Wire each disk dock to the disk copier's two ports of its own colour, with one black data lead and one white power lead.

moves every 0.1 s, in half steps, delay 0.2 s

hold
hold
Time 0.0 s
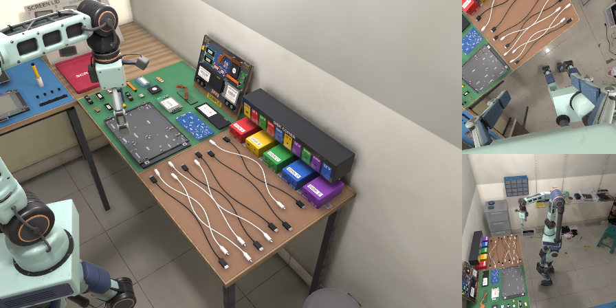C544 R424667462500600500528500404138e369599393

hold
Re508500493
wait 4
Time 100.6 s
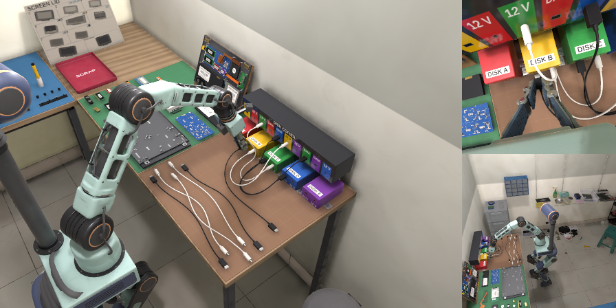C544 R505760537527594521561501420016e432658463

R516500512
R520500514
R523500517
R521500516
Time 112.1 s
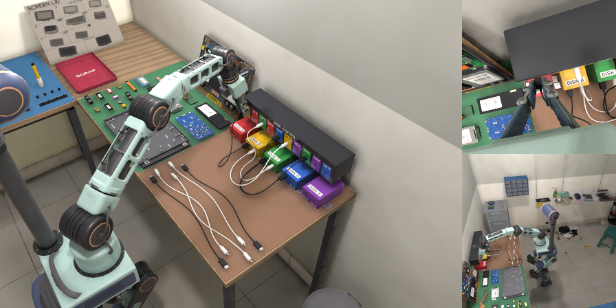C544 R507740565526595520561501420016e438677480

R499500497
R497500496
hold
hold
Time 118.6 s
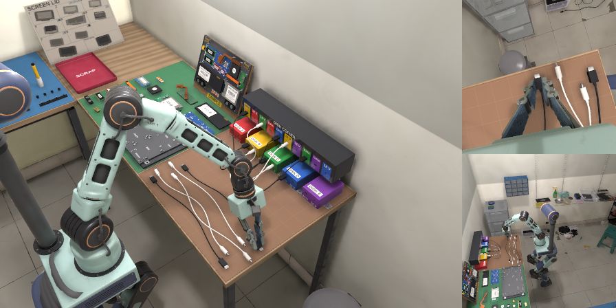C544 R516767432521594473419501441016e431649448

R509462509500482500500
R515460516500470500500
R517458519500462500500
R520460523500462500500
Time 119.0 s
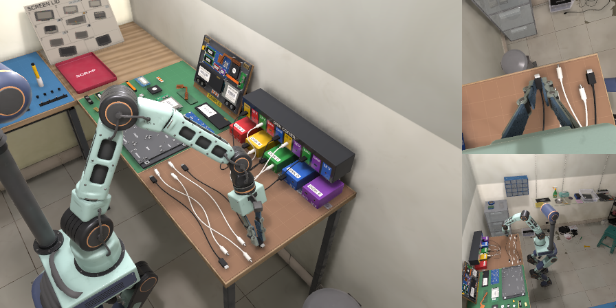C544 R517762433523594475424501435016e428647445

R523468526500462500500
R528476531500462500500
R530486534500462500500
R532492539501462498500
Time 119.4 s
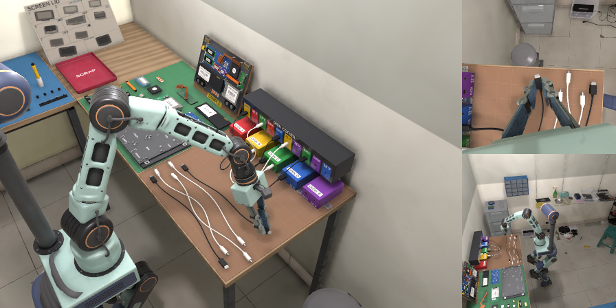C544 R521753438529594482446501416016e426644439

R533496542501462498500
R532496539500462500500
R532498539502460501500
R533498542502460501500
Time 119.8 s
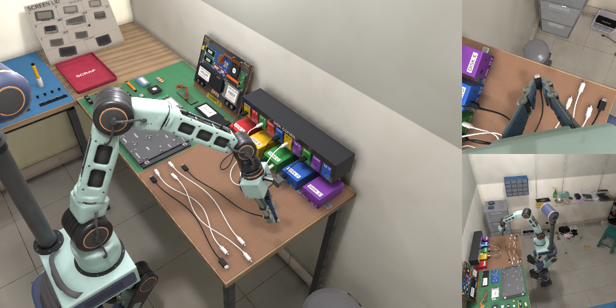C544 R528751446534594491472501404016e428644438

R531496541501462498500
R533496542501462498500
R532496539501462498500
R533498538500462500500
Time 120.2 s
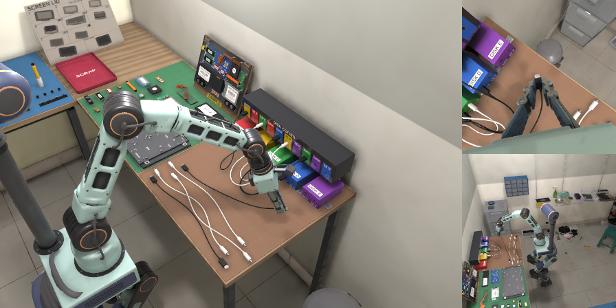C544 R535750455534594501501501400016e434647437

R531506537500464500500
R530512534501466498500
R530520530501466498500
R529526527501468498500
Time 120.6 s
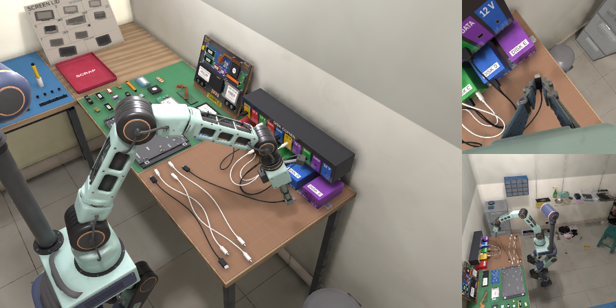C544 R543751465532594511532500405016e443651436

R528534524500470500500
R527532522500472500500
R524524520501480498500
R521514516501488498500
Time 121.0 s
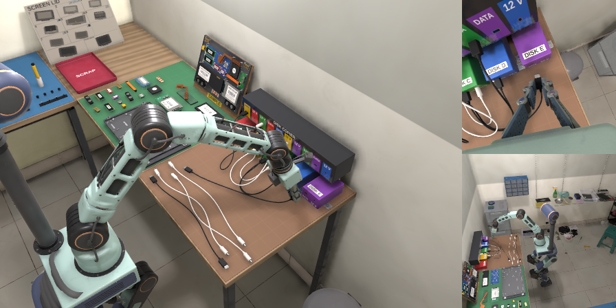C544 R549757470529594518553500415016e453658434

R511506510
R504502502500498500500
hold
hold
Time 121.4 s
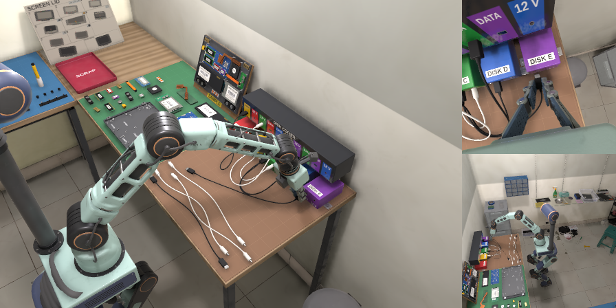C544 R553760473528594521560500420016e456660435

R504500502
R505500503
R508500506
R510500507
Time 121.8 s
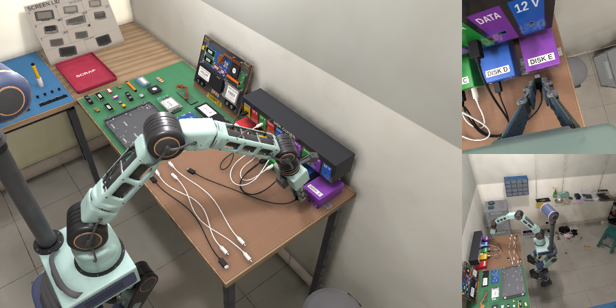C544 R553760473528594521560500420016e456661435

R514500509
R516500512
R520500514
R524500516
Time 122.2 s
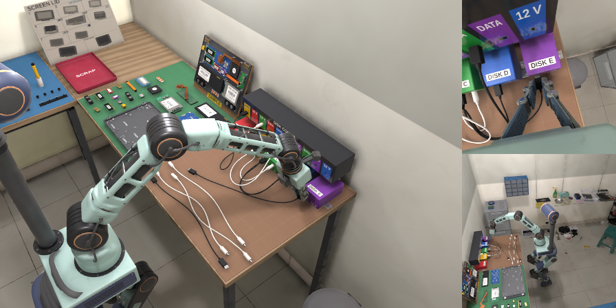C544 R555760475527594521561500420016e458662435

R520500514
hold
hold
R507500503
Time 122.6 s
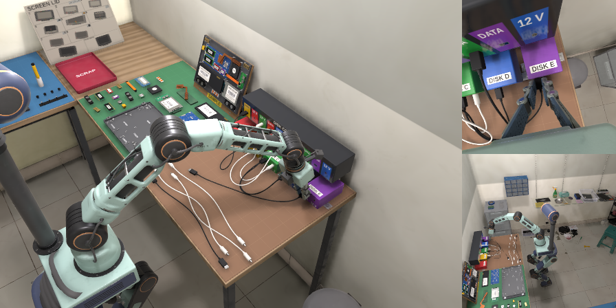C544 R556760476526594520561500420016e460665437

R499500497
R497500496
hold
hold
R501498498499500502511
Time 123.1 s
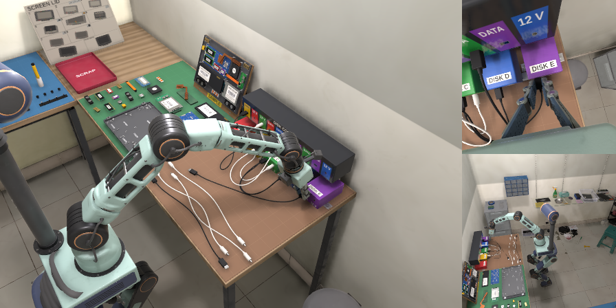C544 R556760476528594521560500420016e458663436

hold
R500500500
hold
hold
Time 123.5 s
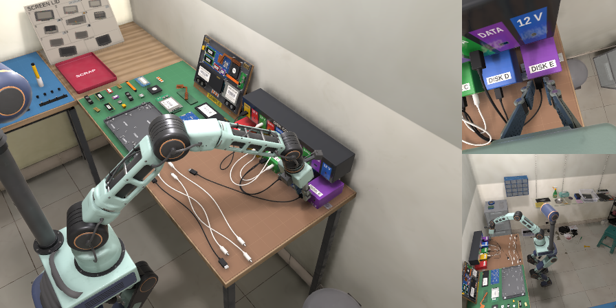C544 R556759475527594521560500420027e459663436

R500500500
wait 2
R497484496500498500500
R490466493502494501500
R481444489502484501500
R474430490500470500500
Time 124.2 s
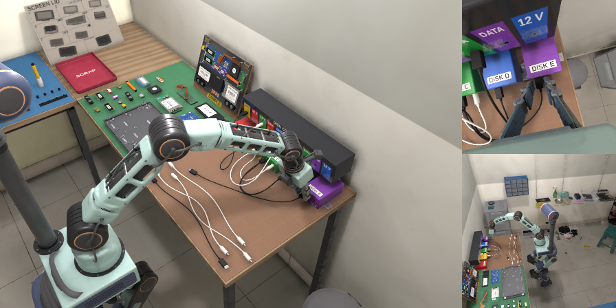C544 R556759475527594521561500421027e458663436

R460430501500464500500
R445438514500462500500
R436444523500462500500
R434450527500462500500
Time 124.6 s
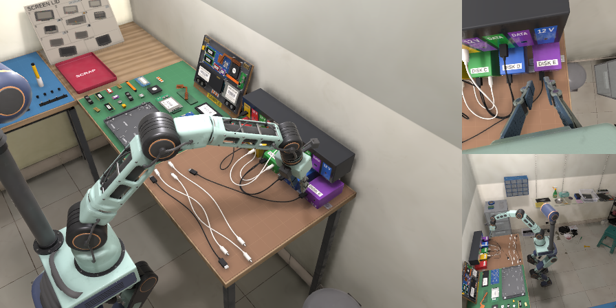C544 R550745474523594526575500434027e453657430

R426468530499460502500
R420486533499460502500
R418502534499460502500
R421510531500462500500
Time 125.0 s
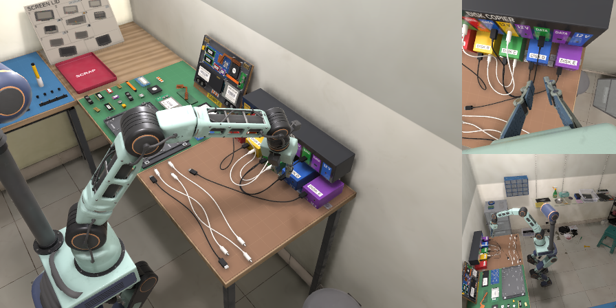C544 R533735481514594532592500462027e443649427

R420514533499462502500
R418512532499462502500
R418514534501462503500
R418516532502462501500
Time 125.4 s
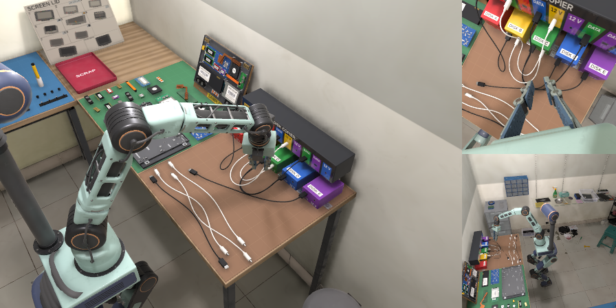C544 R515736488504594534599499490027e436646426

R421518531500462500500
R419522531499460502500
R419524531499460502500
R422526530499462502500
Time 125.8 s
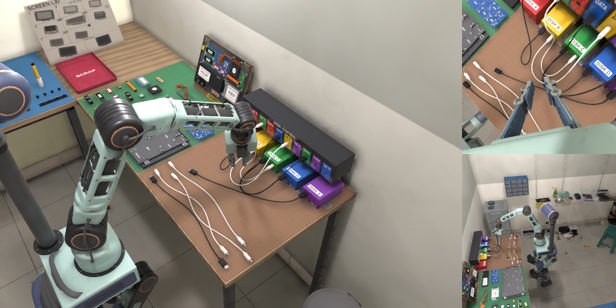C544 R497740495494594534598499519027e432644426

R421526531500462500500
R419528531500462500500
R422528530499462502500
R425528529499462502500
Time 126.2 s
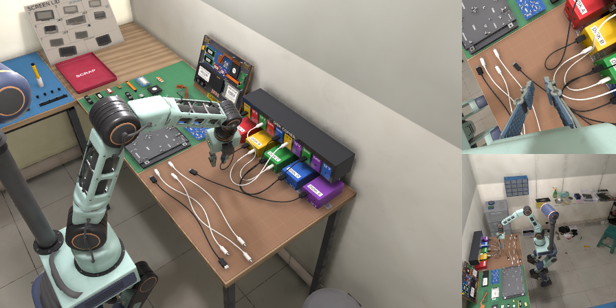C544 R480746502485594530588499547027e431643428

R430536527502462501500
R439540522502466501500
R457536515500474500500
R476528509500482500500
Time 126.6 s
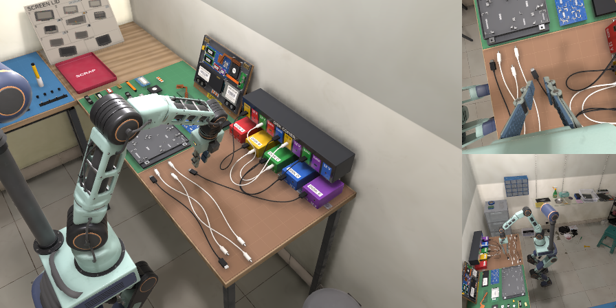C544 R464753508477594525572499570027e433645431

R489512504
hold
R500500500500500500500
hold
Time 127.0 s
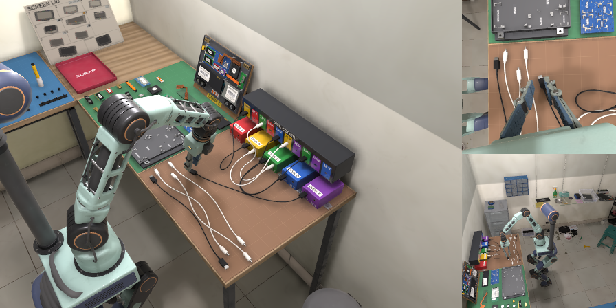C544 R459758510474594522564500577027e435646433

R503502499
R504508502500498500500
R507518503500496500500
R507528503500496500500
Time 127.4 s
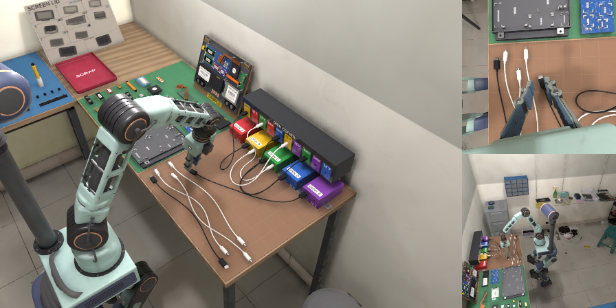C544 R459758510474594522564500577027e435646433

R505534503
R502532501500498500500
R502524501
R500512500
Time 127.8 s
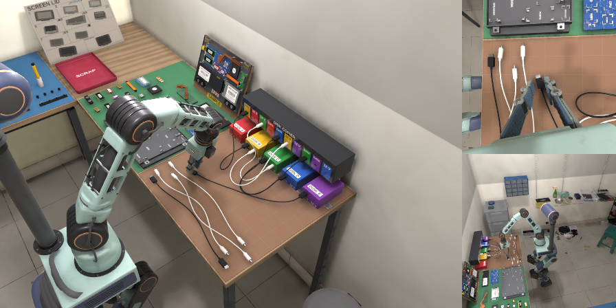C544 R461764510473594521562500579027e439649435

hold
hold
R500502500500500500490
R500502500500500500490
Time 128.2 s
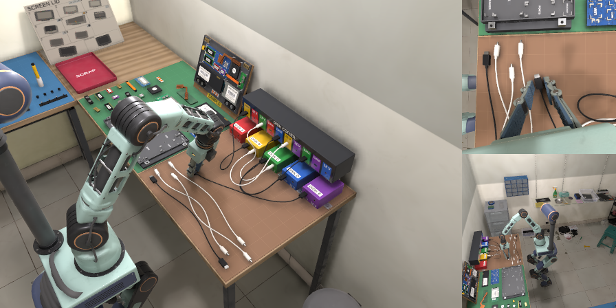C544 R461767510473594521561500579027e441650436

R498502499500500500490
R500502500500500500479
hold
hold
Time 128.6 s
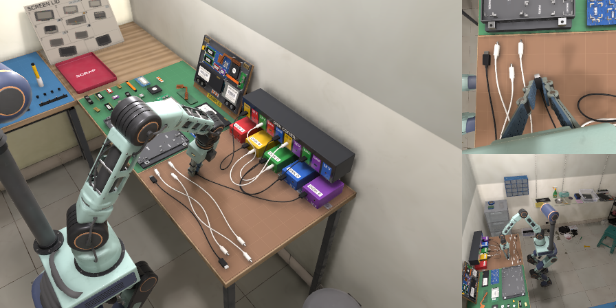C544 R461767510473594521561500579017e441650436

hold
hold
hold
hold
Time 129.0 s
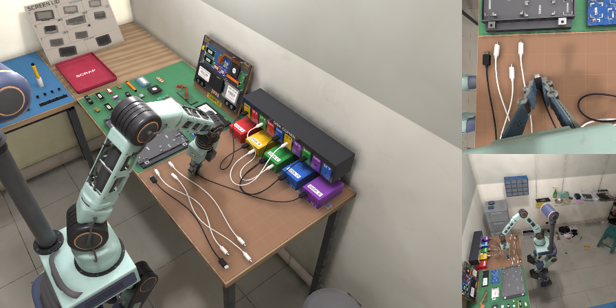C544 R461767510473594521561500579016e441650436

R502486501500502500500
R506468501500506500500
R517450497500516500500
R529440494500528500500
R539436492500536500500
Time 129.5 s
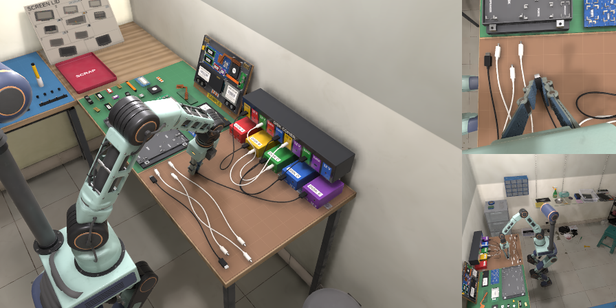C544 R462764510474594522563500578016e439649435

R544440490500538500500
R552450484499536502500
R559462483499536502500
R567470479500538500500
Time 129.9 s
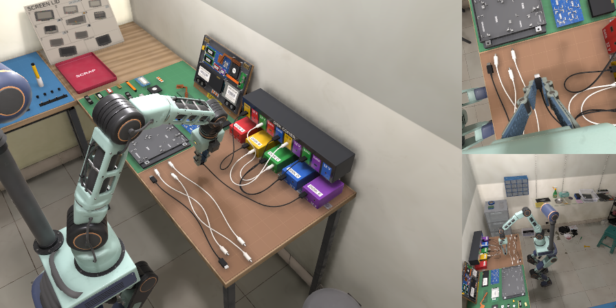C544 R471749508481594528582500557016e431644430

R573476477501538498500
R574480475500538500500
R574482475500538500500
R574480475500536500500
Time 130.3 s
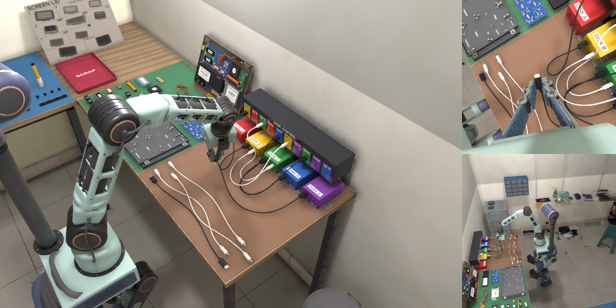C544 R486742503489594533595500532016e431644428

R576480474501538498500
R575482473501538498500
R574482475498538499500
R577486472498538499500
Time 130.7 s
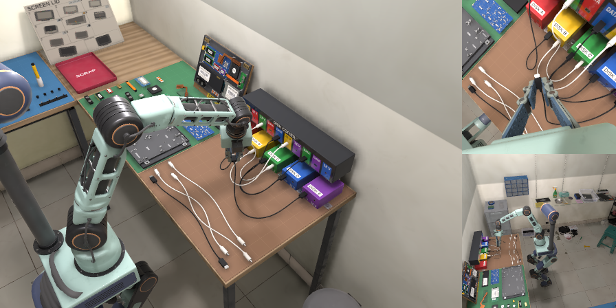C544 R502738497498594535600500504016e434645427

R576492474500536500500
R577492472501538498500
R575496473501538498500
R575496473501536498500
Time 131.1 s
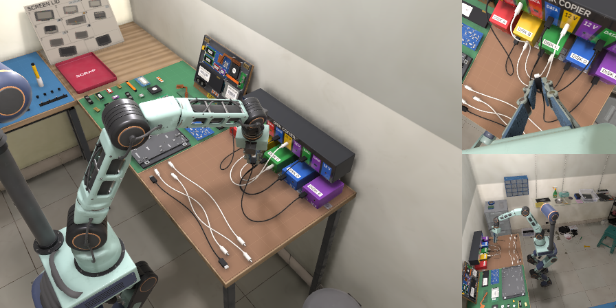C544 R519735491508594534597501476016e439647428

R577496472500536500500
R576496474500538500500
R575498473499538497500
R576500480499538497500
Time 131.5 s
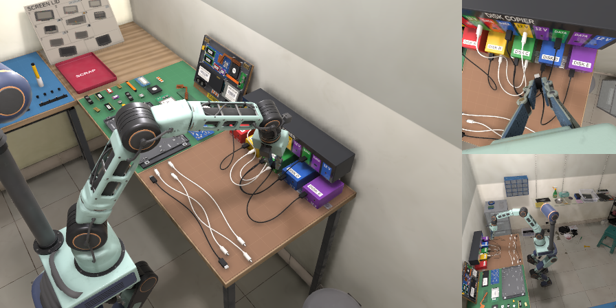C544 R533735486515594531588501453016e444650430

R573506490501534498500
R568520510501532498500
R560530528501528498500
R545526530499518497500
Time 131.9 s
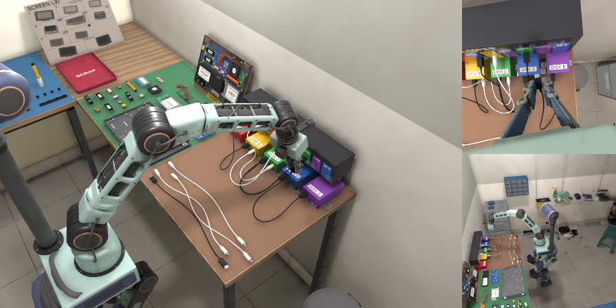C544 R552735482524594525570501428016e454659435

R531514523499508497500
R515504511
R505502504500502500500
hold
